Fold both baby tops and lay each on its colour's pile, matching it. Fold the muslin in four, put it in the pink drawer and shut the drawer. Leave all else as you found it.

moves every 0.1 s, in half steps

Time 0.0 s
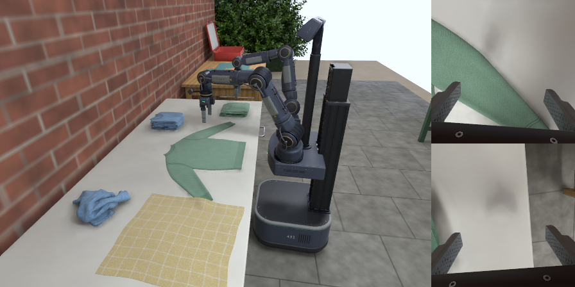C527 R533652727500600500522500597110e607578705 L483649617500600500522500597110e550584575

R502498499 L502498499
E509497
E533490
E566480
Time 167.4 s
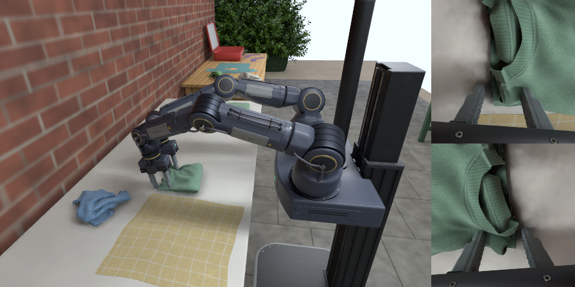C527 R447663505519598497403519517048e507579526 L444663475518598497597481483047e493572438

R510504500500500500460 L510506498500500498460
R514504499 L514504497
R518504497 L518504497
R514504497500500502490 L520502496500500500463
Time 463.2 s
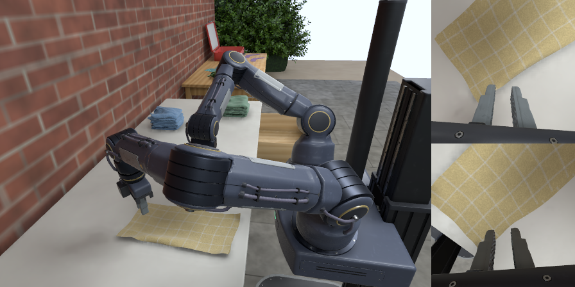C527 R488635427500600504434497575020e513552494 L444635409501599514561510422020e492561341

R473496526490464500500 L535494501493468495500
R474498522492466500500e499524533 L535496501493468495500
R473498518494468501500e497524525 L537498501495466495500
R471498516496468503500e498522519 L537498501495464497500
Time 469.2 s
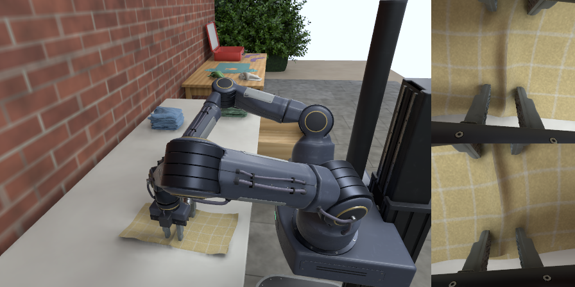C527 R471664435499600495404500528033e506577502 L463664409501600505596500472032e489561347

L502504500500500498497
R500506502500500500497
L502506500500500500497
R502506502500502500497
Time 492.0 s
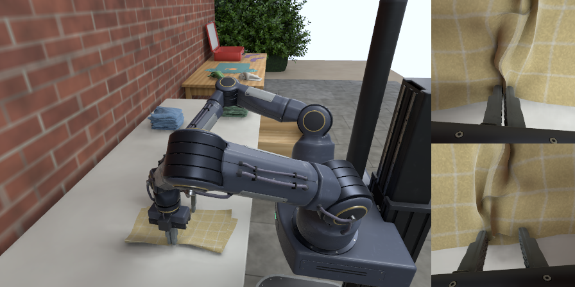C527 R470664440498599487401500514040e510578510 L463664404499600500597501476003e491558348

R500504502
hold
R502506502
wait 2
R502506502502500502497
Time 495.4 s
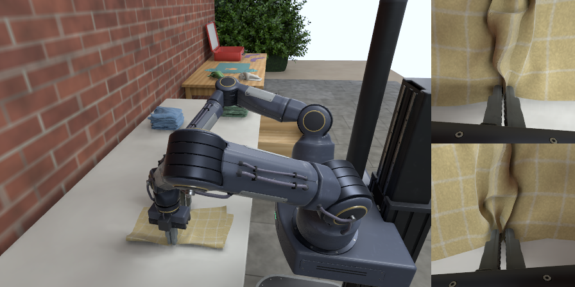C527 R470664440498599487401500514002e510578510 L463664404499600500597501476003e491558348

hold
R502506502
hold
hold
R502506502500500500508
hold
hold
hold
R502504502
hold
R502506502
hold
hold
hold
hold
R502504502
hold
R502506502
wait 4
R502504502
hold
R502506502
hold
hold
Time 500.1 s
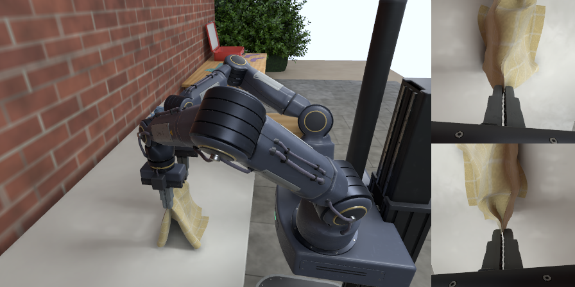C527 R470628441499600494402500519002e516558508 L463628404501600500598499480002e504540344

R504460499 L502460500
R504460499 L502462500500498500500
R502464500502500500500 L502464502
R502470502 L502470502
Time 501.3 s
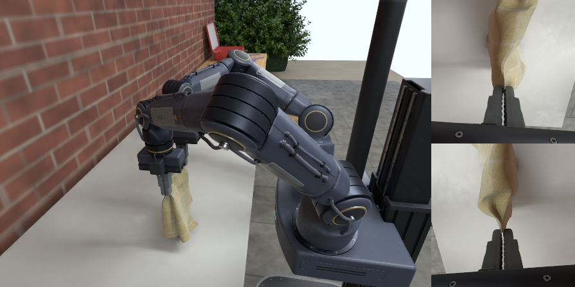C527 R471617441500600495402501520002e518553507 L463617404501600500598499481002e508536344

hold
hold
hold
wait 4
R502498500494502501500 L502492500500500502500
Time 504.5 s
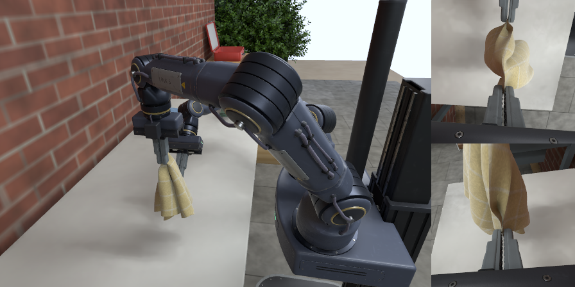C527 R468620428487563423402503519002e526585533 L464592404500600500598500480002e516530344

hold
hold
L502498498
hold
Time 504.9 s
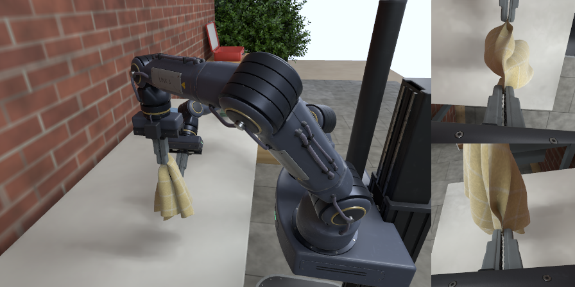C527 R468620428487563423402503519002e526585533 L464592404500600500598500480002e516530344

hold
hold
R505492503506500499500 L502494500
R506482509512500498500 L504490499
R507470515516500497500 L504486499500502500500
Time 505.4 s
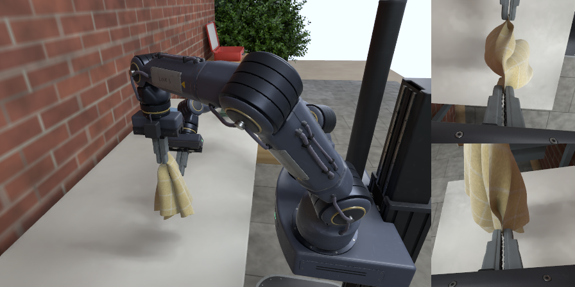C527 R469619428487565425402503519002e526582532 L464592404500600500598500480002e516530344

R507464517520500496500 L504484499
R508460519522500496500 L506480499
R509458516522498498500e500448482 L506480499
R509456516522498498500e500452480 L506478499
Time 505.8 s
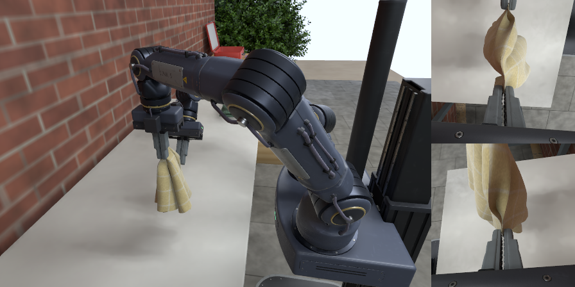C527 R470610433489576437402502519002e527570530 L464588403499600500598501480002e517529345

R509456516522500496500e499450476 L508478498
R509452516522500496500e501450475 L508476498
R511450514520500496500 L508476500502500500500
R512450510518500496500 L511476502504500499500
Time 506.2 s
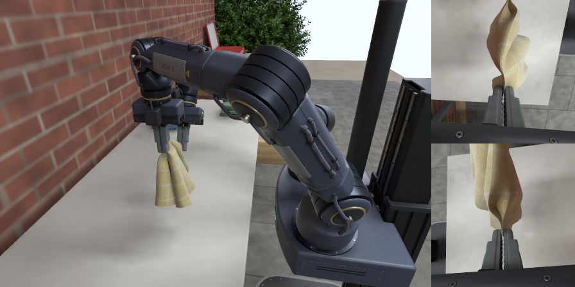C527 R471602436491585448402502519002e528559525 L465584403500600500598500480002e518528345

R512450510516500497500 L513474502506500499500
R514448509516500497500 L513472502506500499500
R514448509516500497500 L513472502504500499500
R516446509516500497500 L513472503504500499500
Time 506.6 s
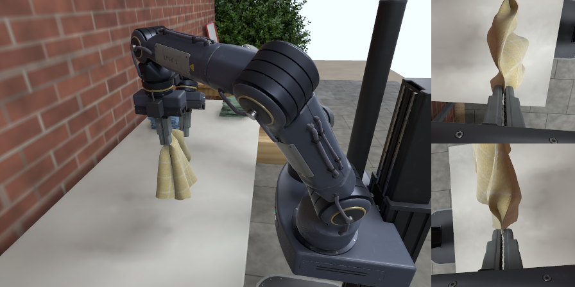C527 R474589438493591460402502520002e529550519 L467578404501600504598500480002e521526344

R514448509516500499500e501472475 L515470503506500499500
R514448509516500499500 L515470503506500499500
R514448507514500497500 L513470503504500499500
R516446507512500498500 L513468503506500499500
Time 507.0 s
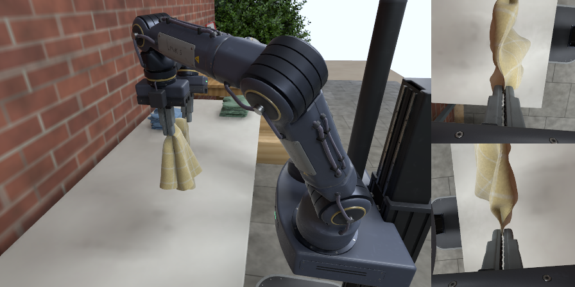C527 R477578440495595470402501520002e530543514 L470572404501600508598500480002e523525344

R516448507510500498500 L515468505508500498500
R516448507508500498500 L515466503508500498500
R513448505508500498500 L515466503506500499500
R513450505506500499500 L513468503506500499500
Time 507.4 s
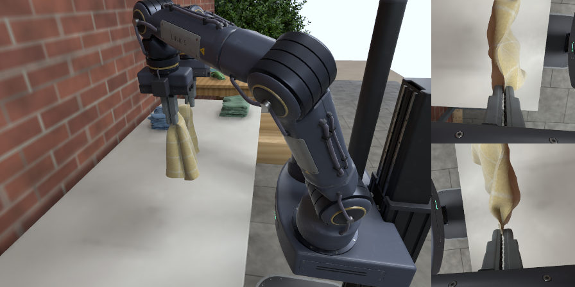C527 R479567442496597476402501520002e532538509 L473565405502599513598501480002e526524344

R513458503506500499500 L511472504506500499500
R511470504 L511478504506500499500
R507478503504500499500e496498491 L509484502
Re495502495
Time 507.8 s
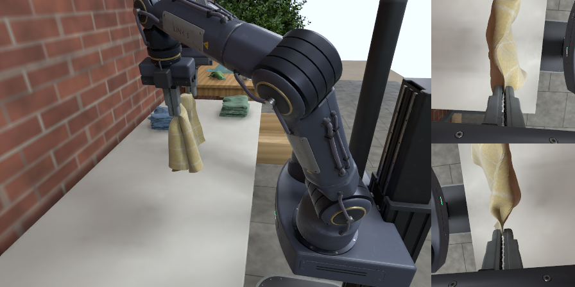C527 R481560443497598479402501520002e533536506 L474560406503599517598500480002e527523344

hold
L502498500
R504498499
hold
hold
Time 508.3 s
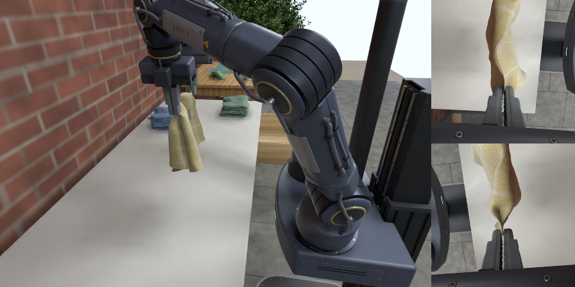C527 R481560442497598480402501520002e532536505 L474560406503599517598500480002e527523344

hold
R504498501
hold
hold
hold
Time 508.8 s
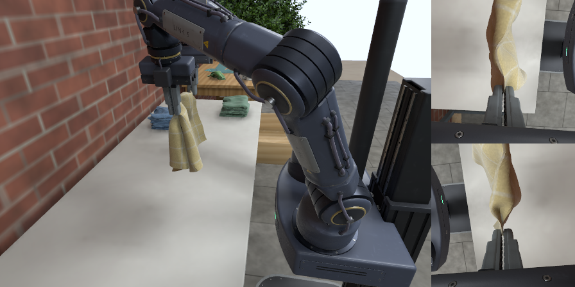C527 R481560443497598480402501520002e532536506 L474560406503599517598500480002e527523344

L501484494504500499540
L501470484508500498540
L498464468514500499540e511504482
L495470456520498498540
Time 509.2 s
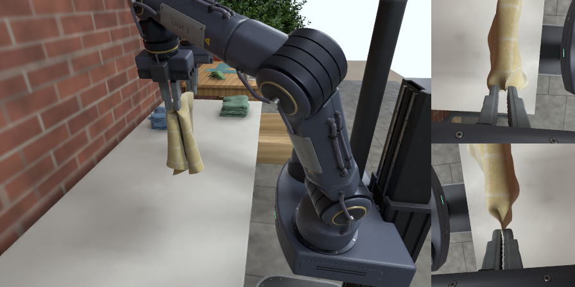C527 R481560443497598480402501520002e532536506 L474555403504597522598501480018e529523342

L492494449525498495540
L494520450527500494528
L494540452525500495500
R502500502 L496546458524500497500
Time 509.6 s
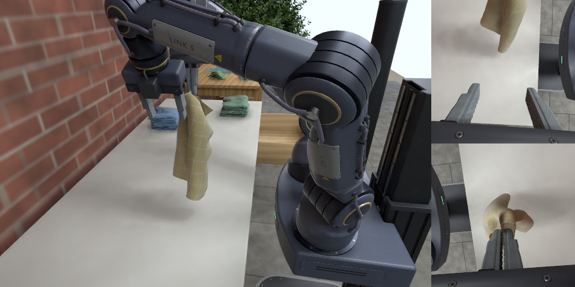C527 R481560442497598480402501520002e532536505 L472558392507591540598501481060e536523335

L495552464524500497500
L496558470525500495500
L500562478525500495500
L501564484522500496500
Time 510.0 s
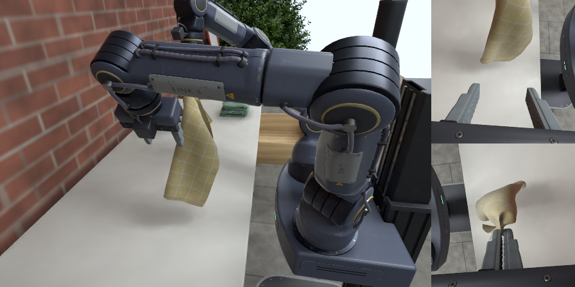C527 R481560443497598480402501520002e532536506 L471570385509582557598502481060e540524330

L502566489520500498500
L501566494518500498500
L501566494518500496500
L501568496518500496500e478536462
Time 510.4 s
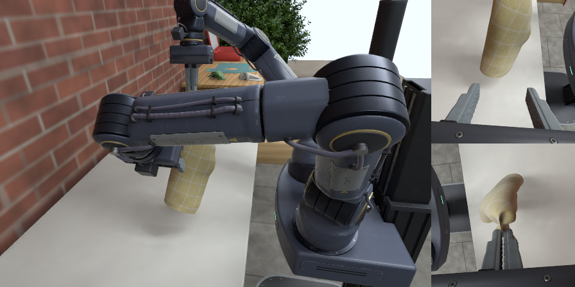C527 R481560443497598480402501520002e532536506 L470585383511573568598502481060e539529324

L502566498516500497500e478540460
L502566500516500497500
L502566502516500499500
L502568502516500499500
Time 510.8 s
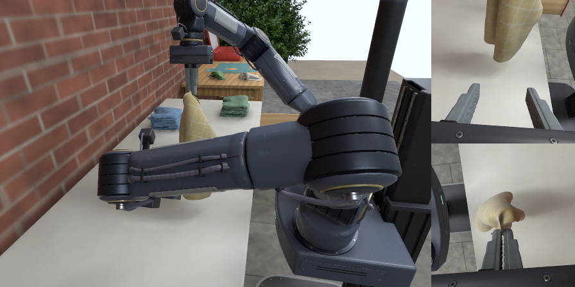C527 R481560443497598480402501520002e532536506 L470597383513565575598503481060e534538316

L503568505516500497500
L504566509516500497500
L504566511514500497500
L505564513514498499500
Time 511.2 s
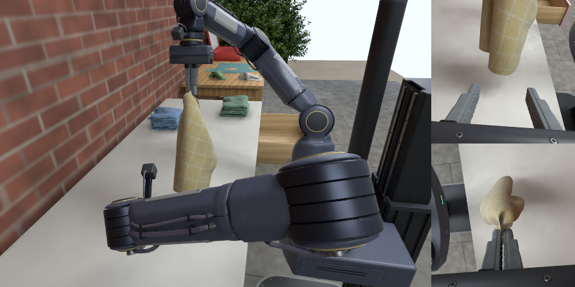C527 R481560442497598480402501520002e532536506 L471614384514554583598503481060e528550309

L505558515512498500500
L505550515510500498500
L505538513508500498500
L504524509506500499500
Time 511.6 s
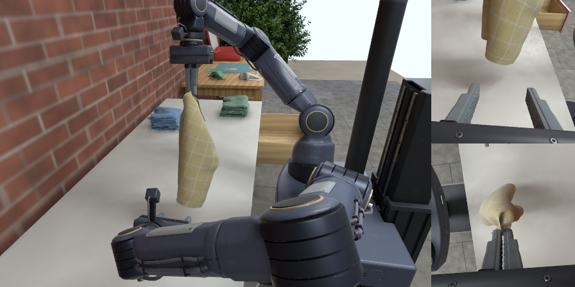C527 R481560442497598480402501520002e532536506 L471625387515546587598503482060e524561305

L503512505
hold
hold
hold
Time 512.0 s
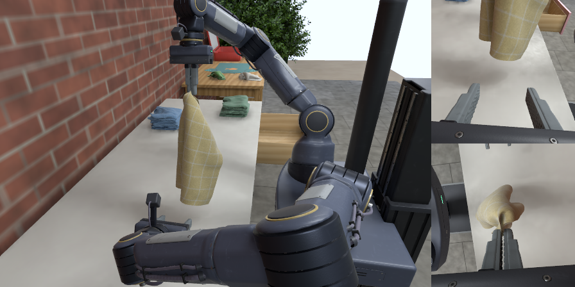C527 R481560442497598480402501520002e532536506 L471627388515545588598503482060e523562304

hold
hold
hold
hold
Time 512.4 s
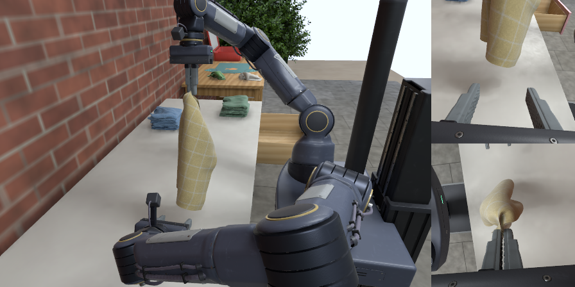C527 R481560442497598480402501520002e532536506 L471627388515545588598503482060e523562304

hold
hold
hold
hold
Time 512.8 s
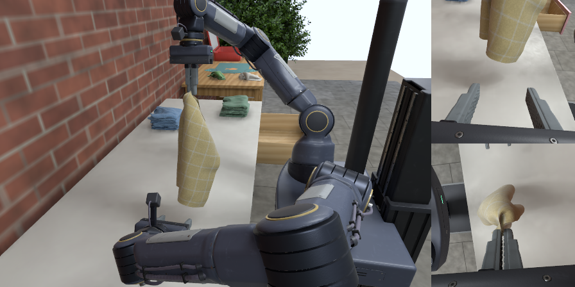C527 R481560442497598480402501520002e532536506 L471627388515545588598503482060e523562304

hold
hold
hold
hold
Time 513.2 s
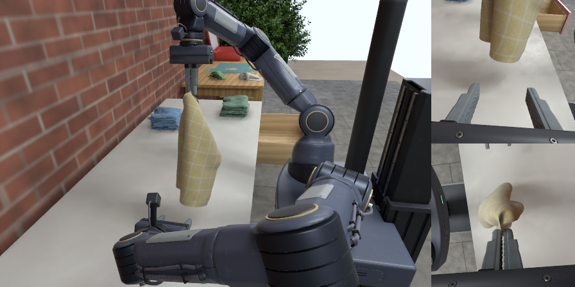C527 R481560442497598480402501520002e532536506 L471627388515545588598503482060e523562304

hold
hold
hold
hold
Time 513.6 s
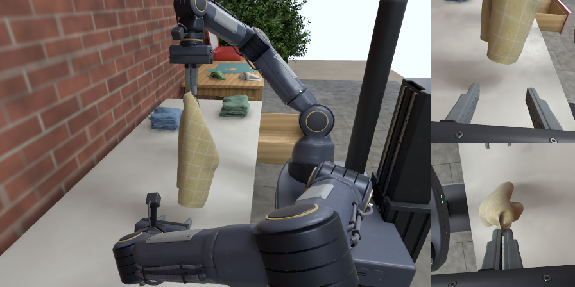C527 R481560442497598480402501520002e532536506 L471627388515545588598503482060e523562304

hold
hold
hold
hold
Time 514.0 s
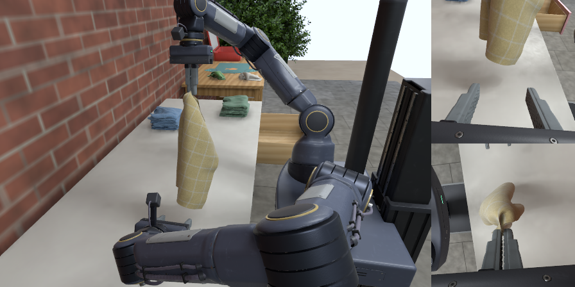C527 R481560442497598480402501520002e532536506 L471627388515545588598503482060e523562304

hold
hold
hold
hold
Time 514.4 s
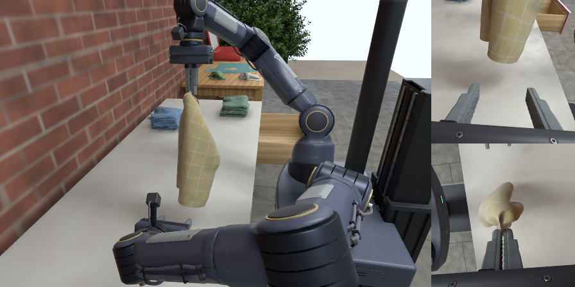C527 R481560442497598480402501520002e532536506 L471627388515545588598503482060e523562304

hold
hold
hold
hold
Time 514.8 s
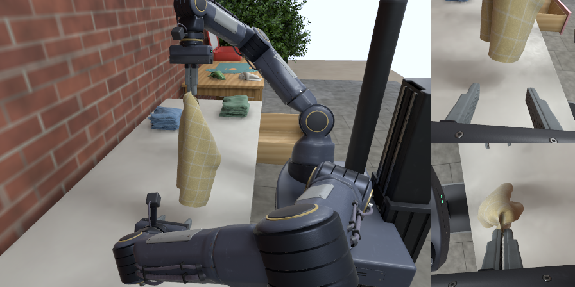C527 R481560442497598480402501520002e532536506 L471627388515545588598503482060e523562304

hold
hold
hold
hold
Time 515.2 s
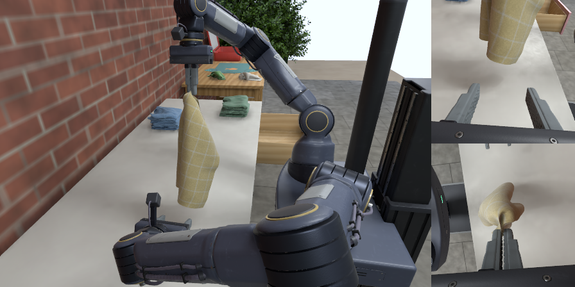C527 R481560442497598480402501520002e532536506 L471627388515545588598503482060e523562304

hold
hold
hold
hold
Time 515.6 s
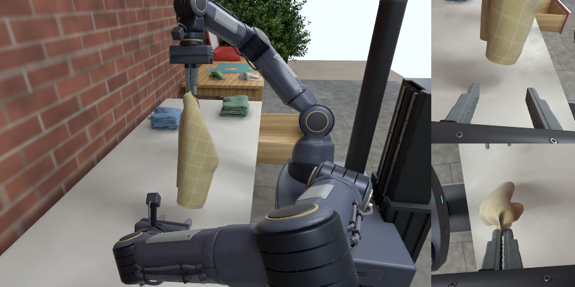C527 R481560442497598480402501520002e532536506 L471627388515545588598503482060e523562304

hold
hold
hold
hold
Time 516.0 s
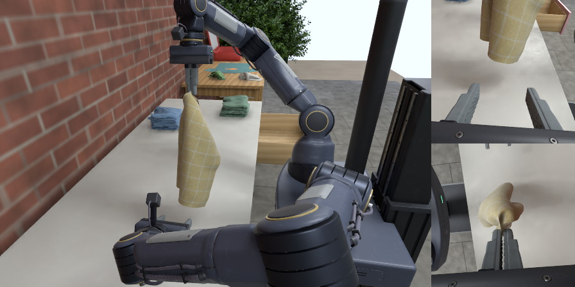C527 R481560442497598480402501520002e532536506 L471627388515545588598503482060e523562304

hold
hold
hold
R502498502498506502500 L502498500
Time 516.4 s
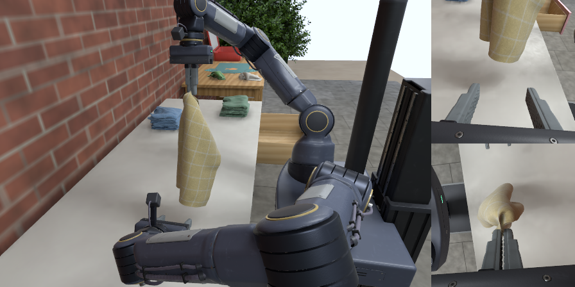C527 R481560442497598480402501521002e532536506 L471627388515545588598503482060e523562304

R504496501498516502500 L502498498
R504494501498524502500 L501498496
R504494499498528500500 L499498496502500498500
R504496499496532501500 L499498496
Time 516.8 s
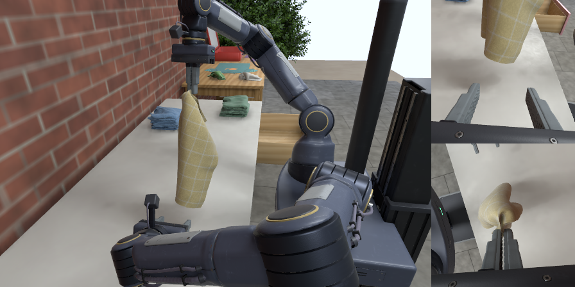C527 R482559442492598480407500535002e535534506 L471627387515545588598502482060e523563304

R506496499496532503500 L499498496502502498500
R506494501498532502500e515490501 L499498496
R504494499498532502500 L500498498
R504494499496532503500 L500498500502500498500
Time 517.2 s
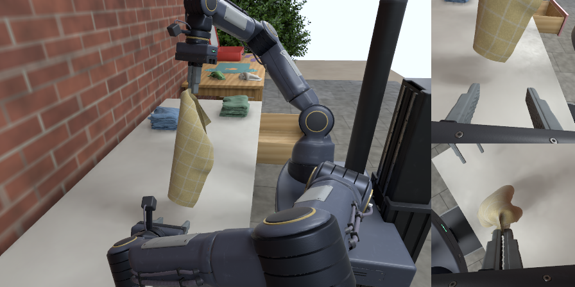C527 R482558442486597481418500557002e539531507 L470627386516544588598501481060e523563304

R506492499496532503500 L500498500
R506492499498532502500 L500498500502502500500
R504494499498532502500 L500498500502502500500
R504494499498532502500
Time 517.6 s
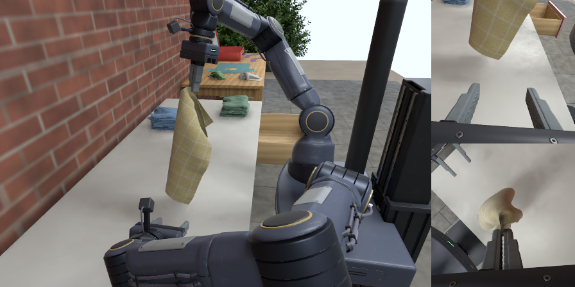C527 R482557441479596483436500577002e544528506 L470627386518542589598500480060e522565304

R506492499498532502500 L500498502502500500500
R508492498498532502500 L501498504504500499500
R506492499499532504500e509492494 L501498506504500499500
R505492497497532505500 L501498506504500499500
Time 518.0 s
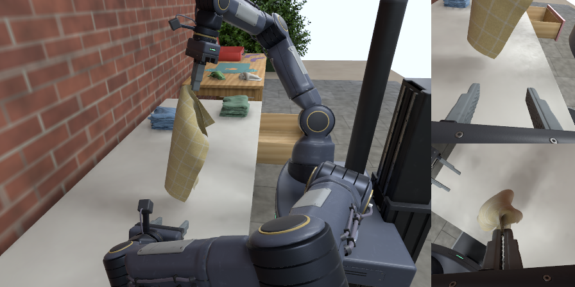C527 R483556441475596488453499588002e547525504 L469627386518540590598500480060e521566304

R507492496496532503500 L499498506
R507492496498532502500 L501498506502500500500
R505492497501532504500 L501498506502500500500
R505492497499532504500 L501500506504500499500
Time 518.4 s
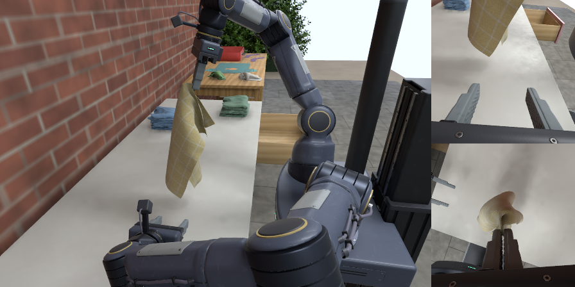C527 R484554439470595494478499598002e549523501 L469627387518538591598500480060e521567304

R507492496499532504500 L501500506
R507494496498532502500 L502498508504500499500
R505494497498532502500 L502498508
R505494497498532502500 L500500508502500500500
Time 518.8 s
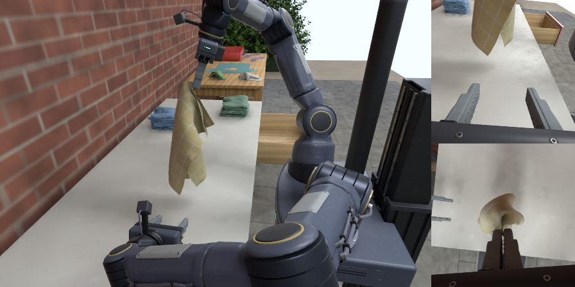C527 R485553438467594500502500600002e550521498 L469627389519536592598500480060e520569304

R506496499500532502500 L500500508502500500500
R508496498500532502500 L502500508
R505496497500532500500 L502502510502500500500
R505496497500532500500e484502481 L502502510504500499500
